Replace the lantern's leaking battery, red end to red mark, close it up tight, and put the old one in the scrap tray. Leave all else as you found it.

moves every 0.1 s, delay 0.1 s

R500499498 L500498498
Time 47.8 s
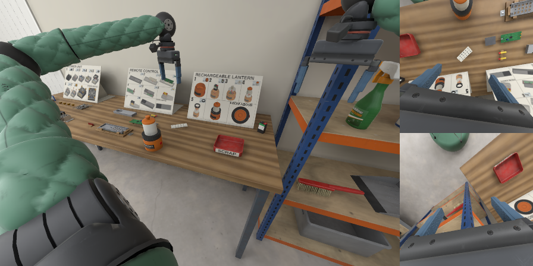C533 R590534346500600500426500567110e665533261 L469542430500600500426500567110e370514356

B498502503
B493508512
B486517523
R495497499 B478525535
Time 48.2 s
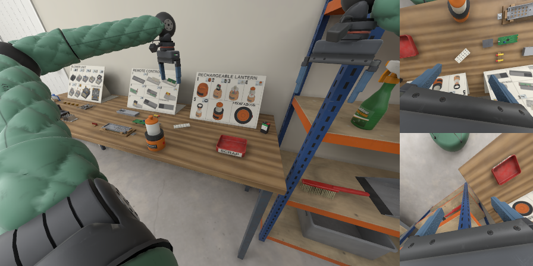C533 R589534346499600500426500567110e662533261 L468542430499600500426500567110e368514356

B471532545
B465538555
L500497497 B460543562
B456546567
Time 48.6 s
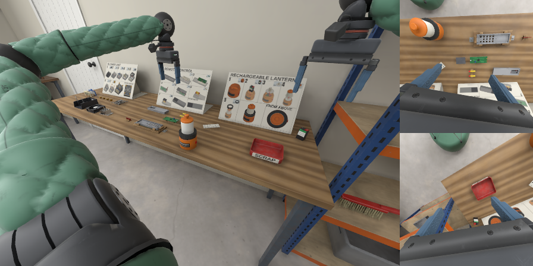C533 R589534346500600500426500567110e668532257 L468542430500600500426500567110e375515358

B454549572
B454549572
B455548570
B458545566
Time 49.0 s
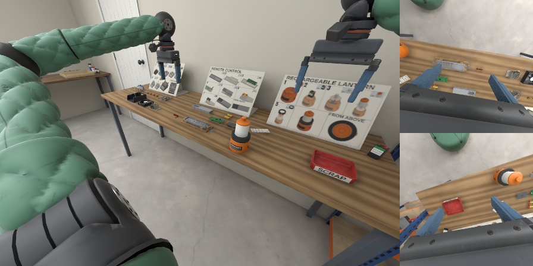C533 R590534346500600500426500567110e665533260 L469542430500600500426500567110e370514355

B463540558
B468535550
B475528540
B482520529
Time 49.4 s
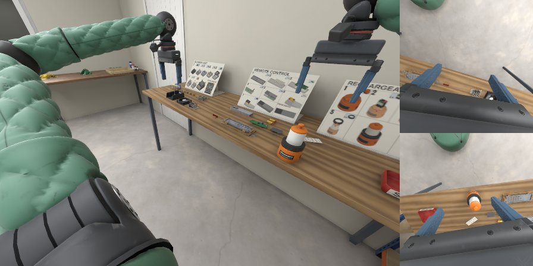C533 R591533346500600500426500567110e669533257 L470542430500600500426500567110e376513357

B490511516
hold
hold
hold
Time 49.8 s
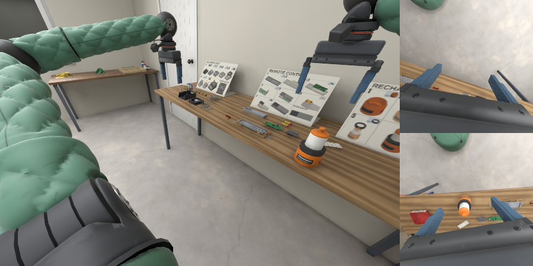C533 R591534346500600500426500567110e666533260 L470542430500600500426500567110e371512356

hold
hold
R499499499500504500500e499496500 L502499496499503501500 B500500500
R503501499499510501500e501488494 L510498491498508503500
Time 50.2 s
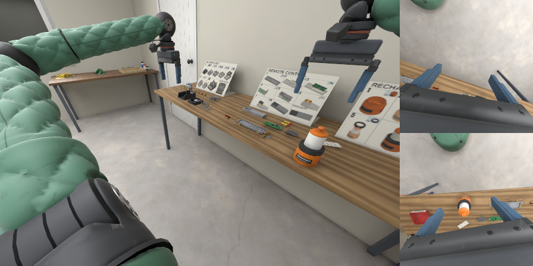C533 R590534346500600500426500567110e665533261 L469542430500600500426500567110e370514356

R505504500499522502500e502467482 L523497482496520506500
R506506502499535503500e500450474 L534497475494531509500
R508507504499545504500e500459477 L543498469493539513500
R508508505499550505500e501481486 L547498467494543515500
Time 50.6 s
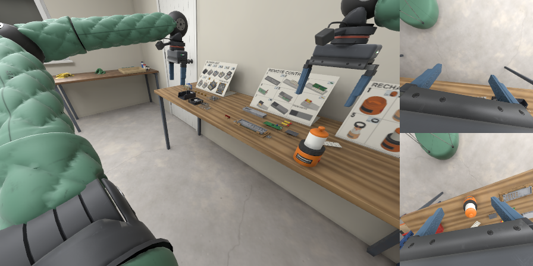C533 R592537348496600498463500593110e666516250 L482542421486599495458499591110e382499359

R507510507500551506500e503496491 L548498469496544516500
R507509508501552506500e504498490 L549498470498545517500
R508508507502552506500e505497489 L549496470501545517500
R508509506503551505500e505497488 L549495471504545516500
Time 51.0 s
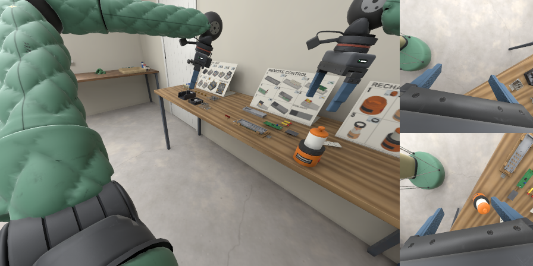C533 R594540351489599503526500597110e667514246 L499541411464593505512499599110e398484361

R507509507504552505500e504495488 L551495472507545515500
R508509508504551504500 L552496474509544514500
R509508509505552503500 L554496474512545512500
R511509508505552502500 L556496474513545510500
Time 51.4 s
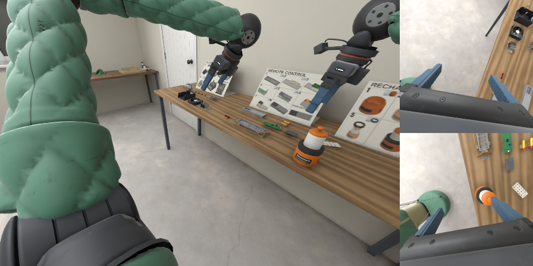C533 R597545355490598516584500554110e668511240 L520541401459582540570500572110e418470361

R511508507506551501500e495484494 L557496473515544508500e530497509
R511509507506551500500e492481498 L558496473516544505500e524511519
R511509507506552499500e488479503 L560501472517546502500e518523528
R511509506505551499500e486480508 L561507472517545500500e517520524
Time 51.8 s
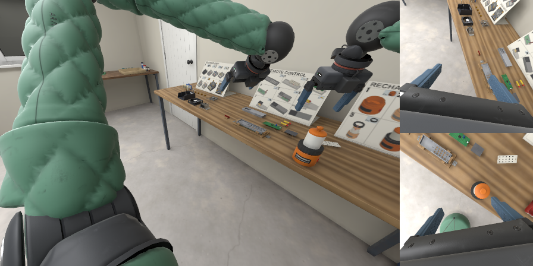C532 R602550359507596526597499475110e665501237 L547540389494564577600500508110e431469365

R513509505505551498500e482479513 L562525470517545497500e522521525
R513509504505551496500 L563541467517545494500e528525528
R512507502504548496500 L559553466514543492500e529534534
R510507502503545496500 L554556468512539491500e530544539
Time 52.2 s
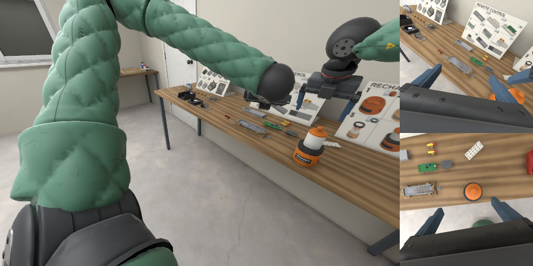C532 R607554361526594521563500423110e659493241 L570552378540546579589501455110e438474372

R509507501502540496500 L548552470510536490500e527552540
R508506500501539496500 L545550470508534489500e524559540
R507506499501537496500 L541548471507533489500e519564537
R507506499500540495500 L535544475506530490500e516557530
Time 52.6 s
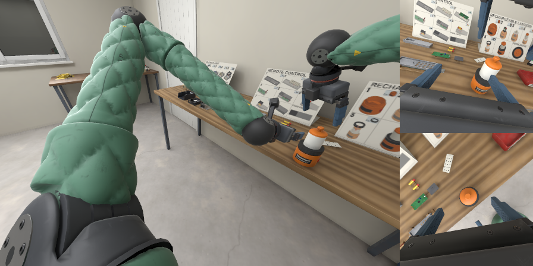C533 R611557362539592504511500401110e650487248 L589574365578529555557500418110e450492386

R508507500499544495500 L528538479504526491500e511553524
R506505499499539496500 L517525486502518493500e505541517
R504504499499529497500 L507513494501509496500
R502501497500516498500
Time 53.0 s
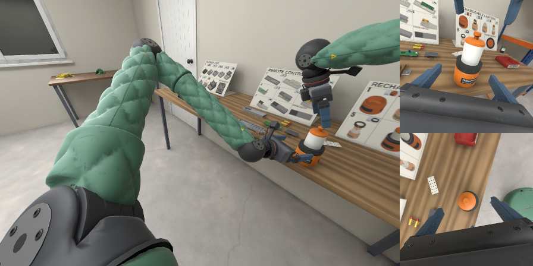C533 R614560361540589479453500412110e641485258 L600588357594517528528500404110e455512395

R501499497500507499500
hold
hold
R500500500
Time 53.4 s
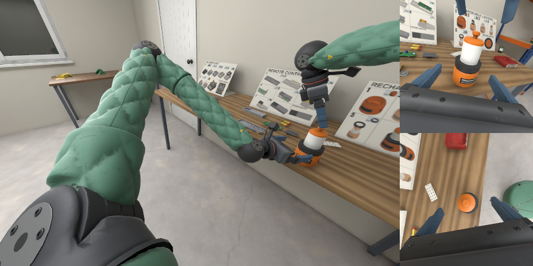C533 R614560361539589476447500415110e640485260 L600588358595517528528500404110e455513396

hold
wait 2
R500498498 L500498498
R500497497 L500497497
R500497497
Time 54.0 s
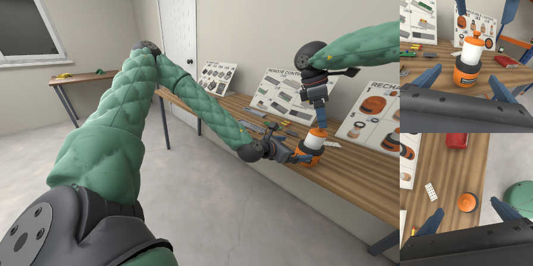C533 R614561361539589476448500415110e640485260 L600588358595517528528500404110e455513396

hold
hold
R500503498500500500490 L502500499
R501511498 L506502499
R504527497 L513508499
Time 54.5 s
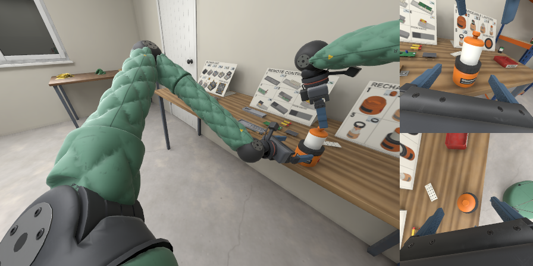C533 R614561361539589476448500415100e641485260 L600588358595517528528500404110e456513396

R506540497 L519512500
R507544497 L523514502
R505537497 L523513503499500500500
R501529497 L523511504
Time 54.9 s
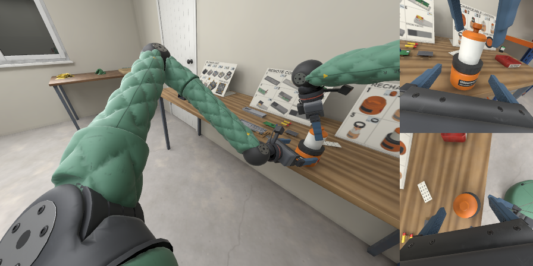C533 R616575361539589476448500415100e644491262 L607592358595517528528500404110e464515397

R500522498 L521509504
R500519499 L518506503e519512502
R500518499 L515505503
R499513498 L509503501
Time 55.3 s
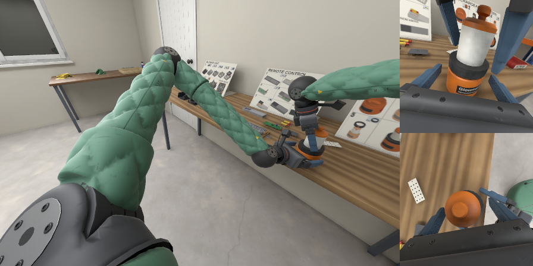C533 R616586360539589476448500415100e645496264 L615597361595517528528499404110e472518398

R500507498 L504500500
hold
hold
hold
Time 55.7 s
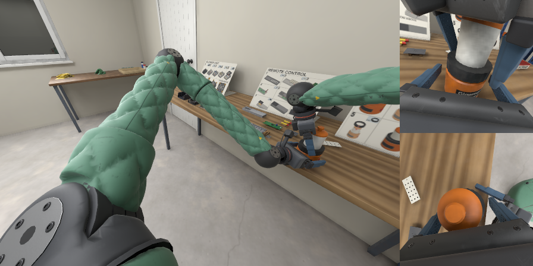C533 R616590360539589476448500415100e646498265 L618598361595517528528499404110e474519398

R501502499
R502506499500500501460 L500498499500500500460
R501505498500500501460 L500498499500500500460
R501500498501500500460 L500498499501500500460
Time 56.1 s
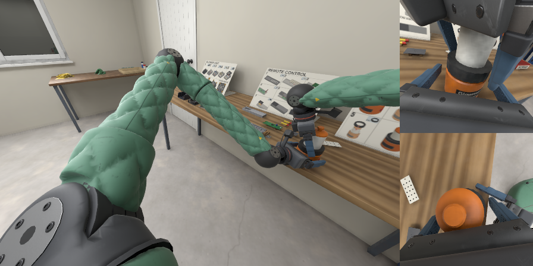C533 R617592360538589476448500415086e646499265 L618598361595517528528499404099e474519398

R501500498501500500460 L500499499501500500460
R501500498500500500490 L500499499500500500460
R501500499500500500490 L500499499500500500490
R500500499500500500490 L500499499500500500490
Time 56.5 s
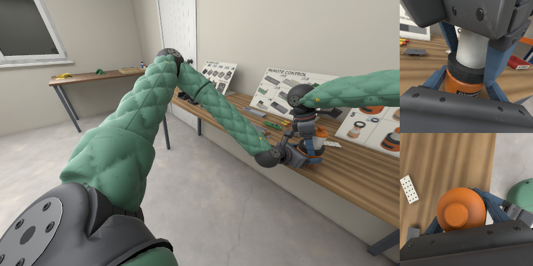C533 R617592360538589476448500415083e647499265 L618598361595517527528499404083e475519398

L500499499501500500490
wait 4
R501500498501495500500
R501500499501488500500
R501500499501475500500
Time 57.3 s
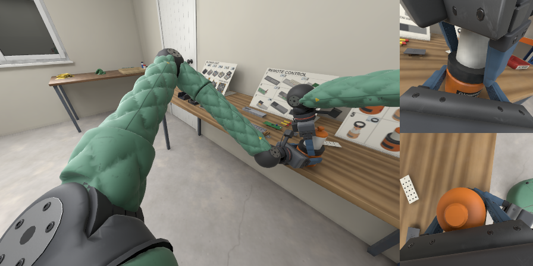C533 R617592360539589477450500414083e647499265 L618598361595517527528499404083e475519398

R501500499501462500500e510500487
R501500499501452500500
R501500499500450500500
R501500500500449500500e525509471
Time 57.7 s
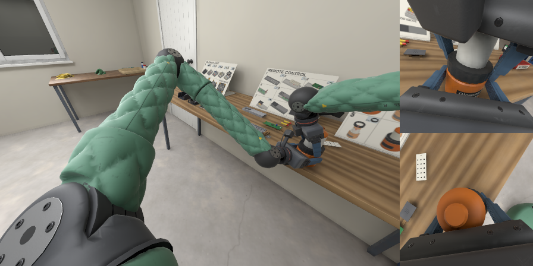C533 R617592361545589502504500400083e653498256 L618598362595516528528500404083e475519398

R500500500500447500500
R500500499500447500500e529516464
R499500499500449500500
R499500499500450500500e528524466
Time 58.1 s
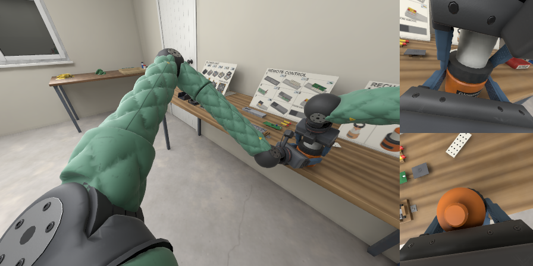C533 R617592362536589529563500422083e661500245 L618598362595517528528500404083e475519398

R499500498500452500500
R499499498500454501500
R499499498500456501500e520530478
R499499498500458500500
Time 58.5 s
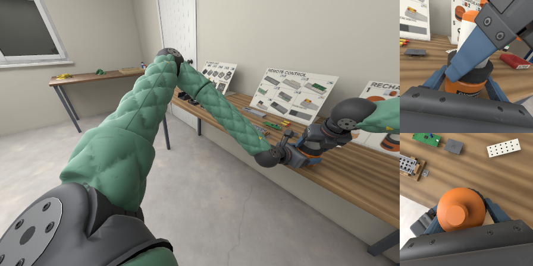C533 R616592362506589546599500487083e673511229 L618598362595518528528500404083e474518398

R499499498500459500500
R499499498500460500500
R499499498500459500500
R500499498500460501500
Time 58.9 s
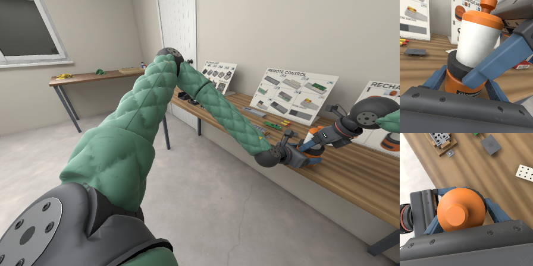C533 R616592362484589542593499537083e677520225 L618598362595518527528500404083e474518398

R500499498500459501500e505536512
R500499498500456501500
R499499498500454500500
R499499498501451500500
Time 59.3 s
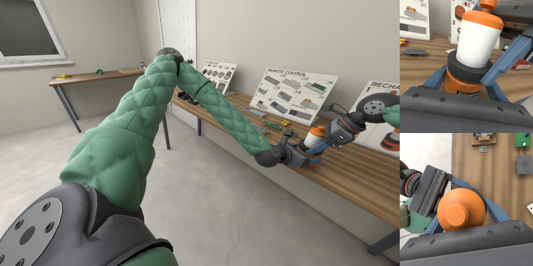C533 R615591361461589523550500587083e679536231 L618598361595517527528499404083e474519398

R500499499500449500500e489523539
R500499499500448500500
R500499499500449500500e481511546
R500499498500447500500
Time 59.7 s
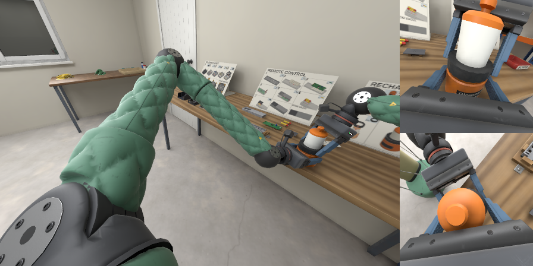C533 R615592361455589496490500600083e676542241 L618598361595517528528500404083e474519398

R500499499500449500500
R500499499501448500500e477498540
R500499499501447500500e473472537
R501499499501448499500e472463533
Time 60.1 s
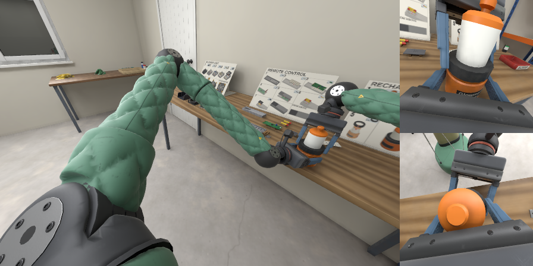C533 R615591360472589464420499560083e665538260 L618598361595516528528500404083e474519398

R501498499501449499500e473462527
R501498499500456500500e478474521
R501498499500465500500
R501498499501480500500
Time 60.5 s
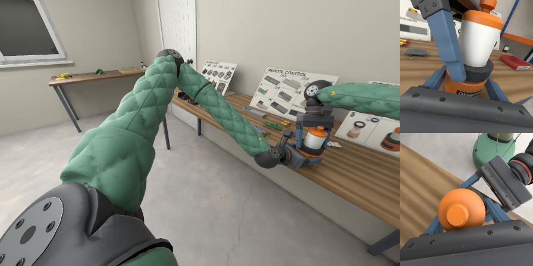C533 R616591360500589455400499498083e658526266 L618598361595516528528500404083e474519398

R501498499501491500500
hold
R500499499500499499500
hold
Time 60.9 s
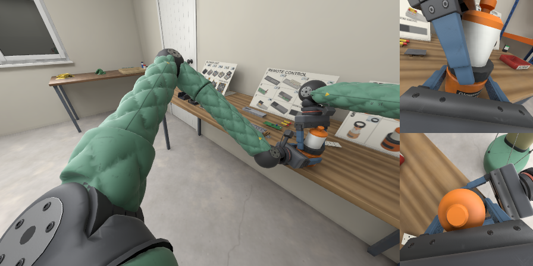C533 R616591360506589455401499486083e657526267 L618598361595517528528500404083e474519398

hold
R500499498500500500500
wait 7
R500498498500500500514
R500498498500500500511
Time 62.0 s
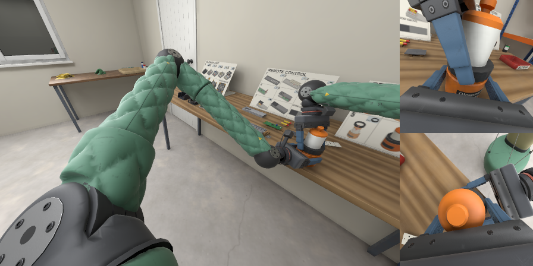C533 R616591360506589455401499485083e657525267 L618598361595516528528500404083e474519398

hold
R500499499
hold
R500499499500503500500
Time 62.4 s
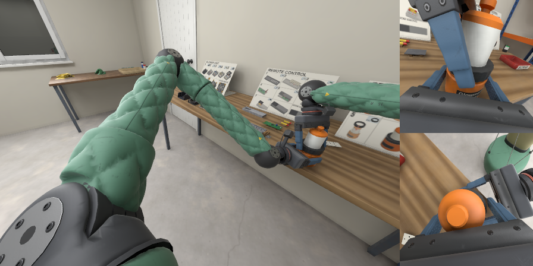C533 R616591360506589455401499485094e657526267 L618598361595516528528500404083e474519398

R500498499501508499500
R500498499501521499500
R499498499500536500500e506509495
R500499499500548501500
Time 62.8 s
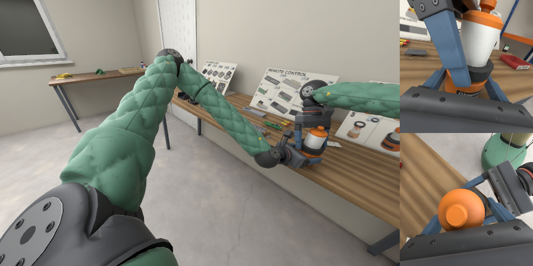C533 R616591360501589455400500499094e658526266 L618598361595516528528500404083e475519398

R500498499500554501500e515508482
R499498499500556501500
R499498499500557500500e519502470
R499498500501557500500
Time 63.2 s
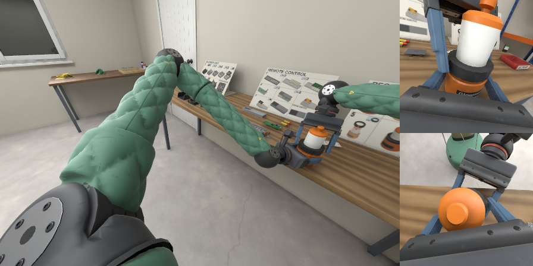C533 R615591360470589466424500565094e664527257 L618598361595516528528500404083e474519398

R499497500501557501500e518493462
R500498500501556501500
R501498500501556501500e510481464 L500499498
R500498500501555500500
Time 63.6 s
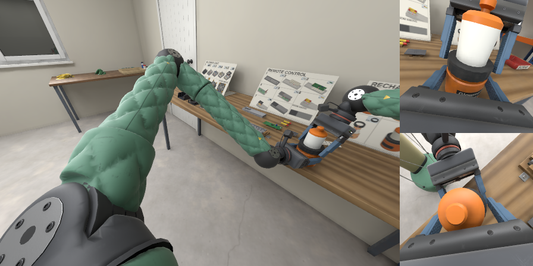C533 R615591361455589502504500600094e673520237 L618598361595517528528500404083e474519398

R500497499501553500500
R500497499501549500500e489460485
R501497500500545501500
R500497500500543501500e471444503
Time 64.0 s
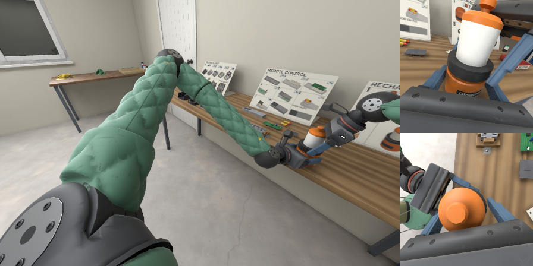C533 R615591361465589529564500577094e671508228 L618598362595516528528500404083e474519398

R500499499500541500500
R500498499500540499500
R500498499500540500500
R500498499500540500500e418434537
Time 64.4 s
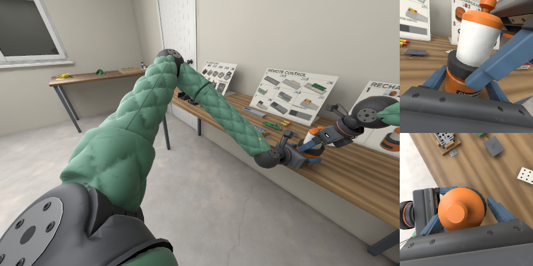C533 R616591362490589545598500521094e647473233 L618598362595516528528500404083e474519398

R501498499500537500500e418447540
R501498499500535499500e432466536
R502498498500530500500e455484529
R501499498500523500460e476496521
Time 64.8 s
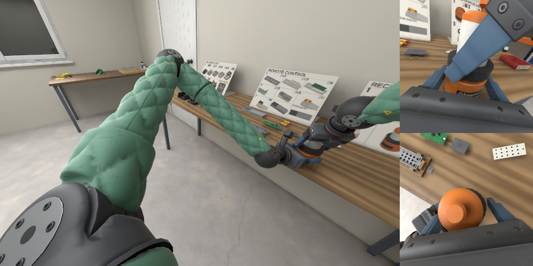C533 R617590362511589545597501475094e623456243 L618598362595516528528500404083e475519398

R501499498500514500460e495504513
R500499498499506500460e509510507
R500499498499501500490e513511505
R500499498500500500490e512510505
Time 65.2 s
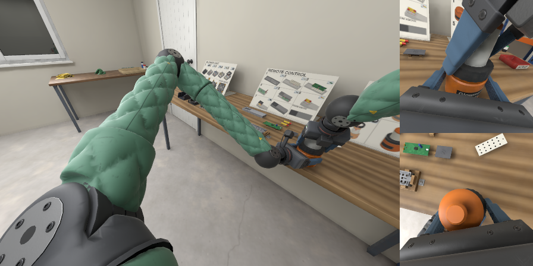C533 R617590361520589541589501454082e616454246 L618598361595517527528500404083e475519398

R499499499500496499490e523515500
R499499499500491500500e540524493
R500499499500480500500
R500499498500469500500
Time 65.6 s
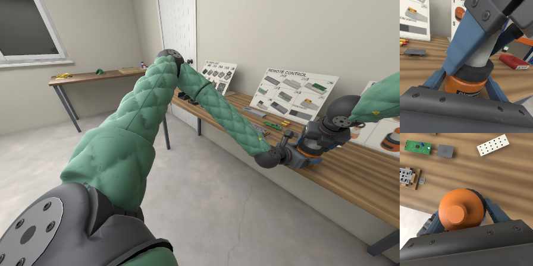C533 R617590361517589543592501462082e629460241 L618598361595517528528500404083e475519398

R500499499500463499500
R499499499500462499500
R499499499500461499500
R499499499500461499500
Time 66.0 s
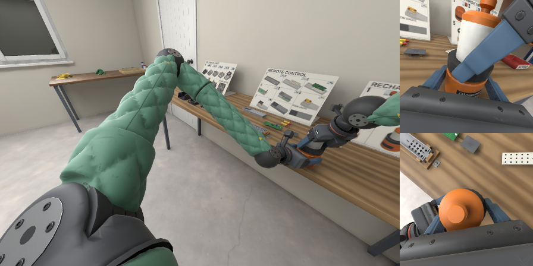C533 R616590362497589546600500505082e650476232 L618598361595517528528500404083e475519398

R499499499500461499500
R499499499501460499500
R499499499501457500500e527562507
R500499499501455500500
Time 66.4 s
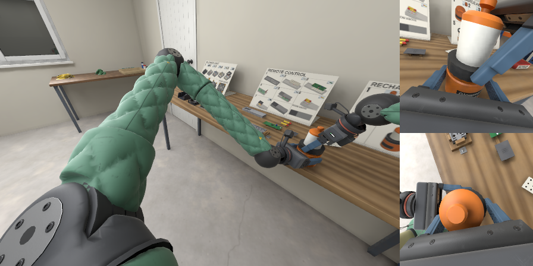C533 R615590361474589537582501557082e669503227 L618598361594517528528500404083e474518398

R499499499501452499500
R500499499501451500500e504544529
R500499499501450500500
R500499499502449500500e491527541
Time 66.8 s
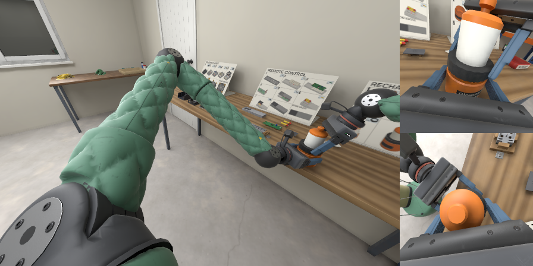C533 R615590361455589509521501598082e674524237 L618598361595517527528500404083e474519398

R500499499501448500500
R500499499501449500500
R500499499502449500500e481513542
R501499499502448500500 L498499499500500500500
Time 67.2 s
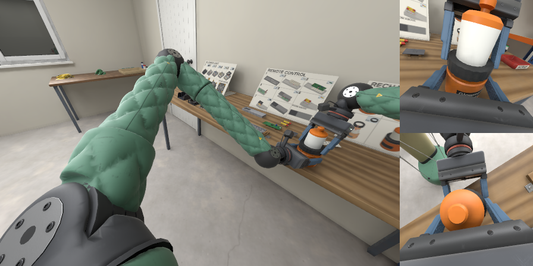C533 R615590360461589477451501587082e668529252 L618598361595517527528500404083e474519398

R501499499501447500500e478506538
R501500499501448501500
R501500499501449501500e482502527 L499499499
R501500500501453501500e483493521
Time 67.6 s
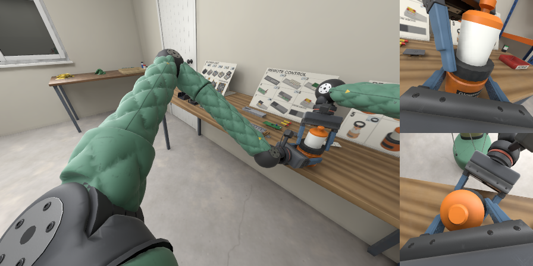C533 R616590360486589456405501531082e660529264 L618598361595516527527500404083e474519398

R500500500501463501500e484484515
R500500500501477501500
R500500500501489501500
hold
